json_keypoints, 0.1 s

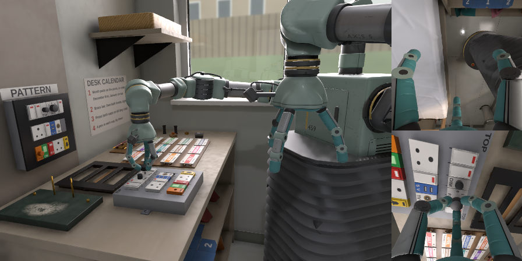R 638 -188 82, 0 0 -100, 64 -77 0, 21, tips 0 -18 147, 15 9 147, -17 10 146. L 360 221 228, 0 0 -100, 0 -100 0, 142, tips 0 82 147, 71 -41 147, -71 -41 147. Base. Camera 666 628 398, -24 -94 -24, -97 26 -3
{"right": {"points": [637.6, -187.4, 202.0, 624.7, -171.8, 82.0, 650.9, -203.7, 82.1], "thumb": [0.0, -18.4, 146.6], "index": [15.3, 8.7, 146.6], "middle": [-17.3, 9.9, 146.2]}, "left": {"points": [360.0, 221.3, 347.8, 359.8, 140.3, 227.8, 359.7, 302.4, 227.8], "thumb": [0.0, 82.0, 146.6], "index": [71.1, -41.0, 146.5], "middle": [-71.1, -41.0, 146.5]}, "base": [0.0, 0.0, 0.000]}

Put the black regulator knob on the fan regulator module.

{"right": {"points": [637.0, -187.0, 201.0, 629.0, -177.3, 81.0, 645.6, -197.5, 81.1], "thumb": [0.0, -12.1, 144.2], "index": [8.6, 4.9, 143.5], "middle": [-9.5, 5.2, 143.3]}, "left": {"points": [359.8, 221.0, 347.9, 359.7, 140.2, 227.8, 359.5, 302.3, 228.0]}}
